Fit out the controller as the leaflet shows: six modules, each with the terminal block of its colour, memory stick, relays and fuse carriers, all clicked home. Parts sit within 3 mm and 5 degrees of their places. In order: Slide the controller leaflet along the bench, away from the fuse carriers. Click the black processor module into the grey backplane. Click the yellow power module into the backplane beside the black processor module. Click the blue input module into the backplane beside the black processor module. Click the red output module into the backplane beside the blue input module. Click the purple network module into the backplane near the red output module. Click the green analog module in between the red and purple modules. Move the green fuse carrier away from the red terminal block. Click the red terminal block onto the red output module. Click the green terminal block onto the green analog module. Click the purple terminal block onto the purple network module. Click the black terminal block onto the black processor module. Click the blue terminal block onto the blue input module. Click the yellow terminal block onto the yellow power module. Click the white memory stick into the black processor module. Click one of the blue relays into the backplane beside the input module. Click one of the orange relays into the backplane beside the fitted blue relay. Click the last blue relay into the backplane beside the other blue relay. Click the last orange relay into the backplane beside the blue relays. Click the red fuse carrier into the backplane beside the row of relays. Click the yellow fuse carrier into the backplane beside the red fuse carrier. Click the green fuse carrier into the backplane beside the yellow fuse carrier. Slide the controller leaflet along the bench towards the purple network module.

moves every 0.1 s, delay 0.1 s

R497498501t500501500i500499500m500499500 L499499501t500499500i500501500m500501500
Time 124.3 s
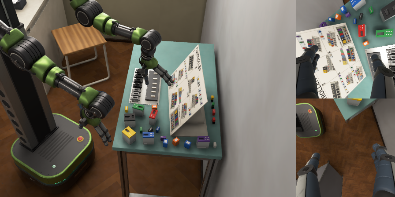C546 R447773457500600500584500446126t500425646i512574647m488574647e390687486 L517766530540588474426548547126t500575645i512426647m488426647e434704583

R496499497500497499500t500509500i500491500m500491500 L498498501500501500500t500491500i500509500m500509500
R493500491499493498500t500512500i500488500m500488500 L497496503500502499500t500488500i500512500m500512500
R487501477499484497500t500511499i500489499m500489499 L493491508500507499500t500489500i500511500m500511500
R479503462498473496500t500510499i500490499m500490499 L488487516500514498500t500489500i500511500m500511500
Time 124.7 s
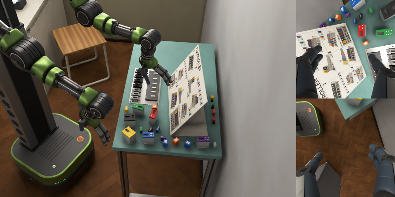C546 R446773455501600500587499450111t500435646i512563647m488563647e389687486 L517766530540588474427548548112t500565646i512436647m488436647e434704583

R470502447498463496500t500511500i500489500m500489500 L482482525501522497500t500489500i500511500m500511500
R460501438499457496500i500494500m500494500 L477479531502529494500t500489500i500511500m500511500
R452495436499453497500t500511501i500492501m500492501 L474478535504533492500t500489500i500511500m500511500
R445488438499452498500t500503500i500496500m500496500 L474478535506535491500t500489500i500511500m500511500
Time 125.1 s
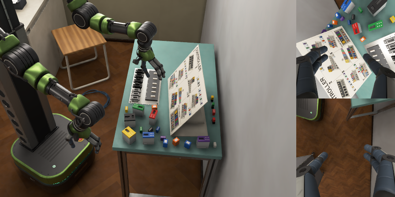C546 R437774438506600500599494488089t500447646i512553647m488553647e383693483 L511760538536586465443550565086t500552646i512449647m488449647e428710588

R440478446498451499500t500509500i500492500m500492500 L474479535508535491500t500489500i500511500m500511500
R437467454498451500500t500522497i500483499m500483499 L475480534511534492500t500489500i500511500m500511500
R435458465497451501500t500506500i500495500m500495500 L476482534514533493500t500489500i500512500m500512500
R434450475497451502500t500492500i500505500m500505500 L476482533516533494500t500488500i500512500m500512500
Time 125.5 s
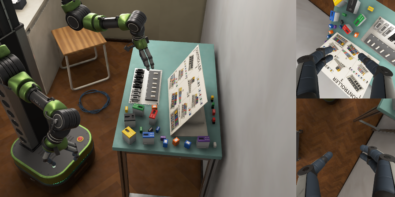C546 R419767420508600504591492542060t500463645i512540647m488540647e368705483 L503754549530587460478547585059t500539646i512462647m488462647e418718596

R434446486496451502500i500509500m500509500 L476482533518532496500t500496499i500503499m500503499
R434443495496451503500t500492500 L475481533519532498500t500484495i500512497m500512497
R436445503496453503500 L475481533521531500500t500495499i500503499m500503499
R440449509496455503500 L473481535522531502500t500485496i500512498m500512498
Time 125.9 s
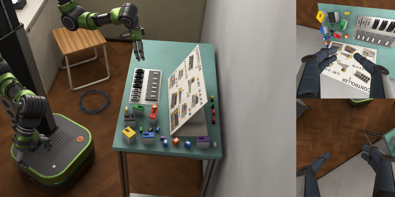C546 R397750415504600503555495583079t500451646i512547647m488547647e352717490 L495748560521592468513530595034t500525644i512474645m488474645e411721600

R450459512496463502500 L472480537521530504500t500503502i500498501m500498501
R463471512497472502500 L470480540520531506500t500494499i500506499m500506499
R478482509498483501500 L470480541519531506500t500507503i500496502m500496502
R489491505 L470481542517531506500i500497501m500497501
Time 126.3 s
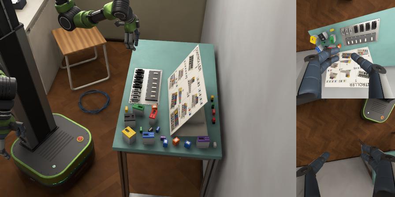C546 R382738418500600500518500598080t500451646i512548647m488548647e340722497 L486741572509599485545509589025t500520644i512478645m488478645e407723602

R496496503500496500500 L473484538513528505500
L477489532509524504500
L483494522506517502500
L489497514503510501500t500501500
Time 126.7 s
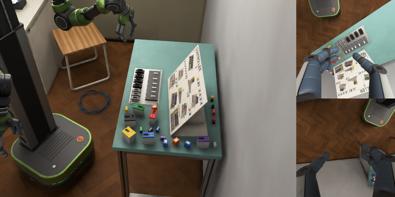C546 R380736419500600500513500599080t500451646i512548647m488548647e339723498 L478737583501600497568501573035t500526646i512474646m488474646e400726606

hold
L498500503
hold
hold
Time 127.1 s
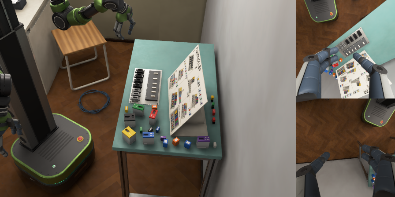C546 R380736419500600500513500599080t500451646i512548647m488548647e339723498 L476736587500600500574500567036t500527646i512474646m488474646e397726608

hold
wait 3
L498499501
R498499502 L498499502
hold
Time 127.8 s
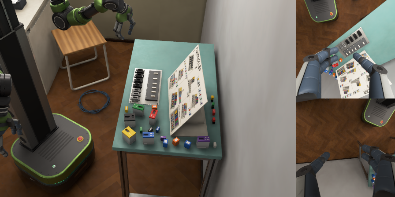C546 R380736419500600500513500599080t500451646i512548647m488548647e339723498 L476736587500600500574500567036t500527646i512474646m488474646e397726608

hold
R499499501
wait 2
B501501500
B505506500
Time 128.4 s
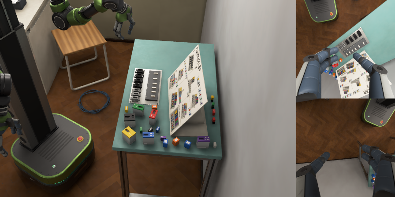C546 R380736420500600500513500599080t500451646i512548647m488548647e339723499 L476736587500600500574500567036t500527646i512474646m488474646e397726608

B512514500
B521524499
B529533499
B535541499
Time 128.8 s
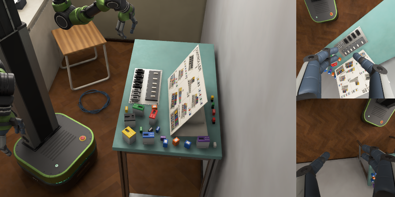C546 R384736421501600500513500599080t500451646i512548647m488548647e345723500 L480735588501600500574499567036t500527646i512474646m488474646e404726610

B540547499
B543551498
B544552498
B543550499
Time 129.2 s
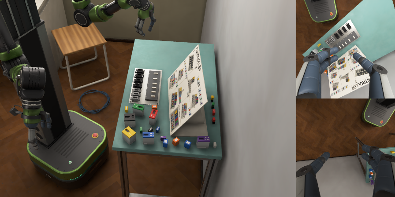C546 R409736428500600500513500599080t500451646i512548647m488548647e368723507 L506737595500600500574500567036t500527646i512474646m488474646e427726617

B541547499
B537543499
B532537499
B525529499
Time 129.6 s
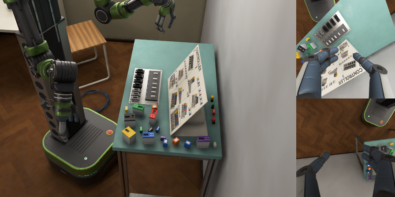C546 R433736436500600500514500599080t500451646i512548647m488548647e392723515 L530736602500600500575500566036t500527646i512474646m488474646e451726624

B517520499
B508510500
hold
hold
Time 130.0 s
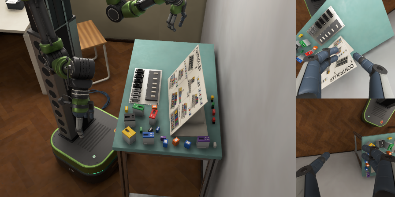C546 R445736439500600500514500599080t500451646i512548647m488548647e403723518 L543737606500600500575500566036t500527646i512474646m488474646e463726627

hold
hold
hold
hold
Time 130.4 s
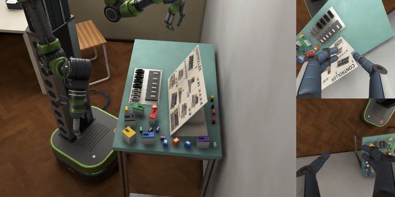C546 R443736439500600500514500599080t500451646i512548647m488548647e403723518 L540736605501600500575500566036t500527646i512474646m488474646e463726627

hold
hold
hold
hold
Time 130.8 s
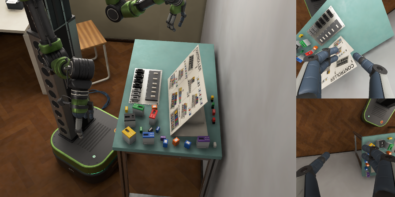C546 R444736439500600500514500599080t500451646i512548647m488548647e403723518 L542736605500600500575500566036t500527646i512474646m488474646e463726627

hold
hold
hold
R500501501 L500502501
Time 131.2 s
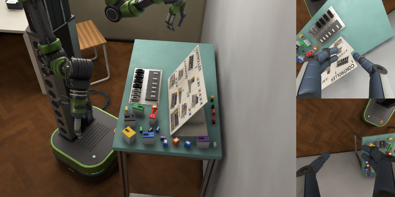C546 R444736439500600500514500599080t500451646i512548647m488548647e403723518 L541736605500600500575500566036t500527646i512474646m488474646e463726627

R499506501e500506500 L499506501e501506500
R498512501e500513500 L498512501e501513500
R498520501e501521499 L498519501e501521499
R499525501e500525500 L499525501e501525500
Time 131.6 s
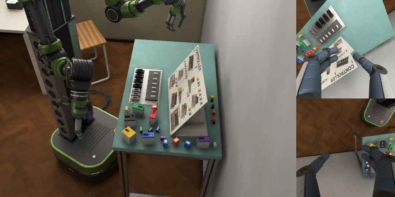C546 R444738439500600500514500599080t500451646i512548647m488548647e403725518 L541738605500600500575500566036t500527646i512474646m488474646e463728627

R500531501e499527501 L500532501e499527501
R500532501e499528502 L500533501e498527501
R499530501e499527501 L499531501e499527501
R499526501e500527500 L499526501e501527500
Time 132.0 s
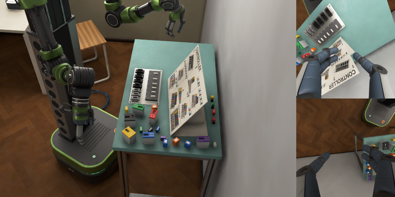C546 R444747439500600500514500599080t500451646i512548647m488548647e403733519 L541748605500600500575500566036t500527646i512474646m488474646e462736628

R499525501e501527499 L499525501e501527499
R499526501e501527499 L499526501e501527499
R499526501e501527499 L499526501e502527499
R499527501e501527499 L499527501e501527499
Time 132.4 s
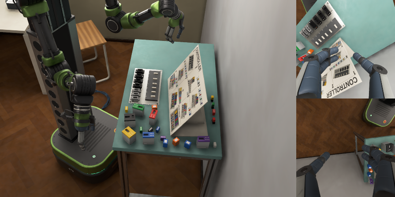C546 R444756439500600500514500599080t500451646i512548647m488548647e403742519 L541757605500600500575500566036t500527646i512474646m488474646e462745628

R499527501e500527500 L499527501e501527499
R499526501e501527499 L500526501e501527499
R499526501e501527499 L500526501e501527499
R499526501e501527499 L500526501e502527499
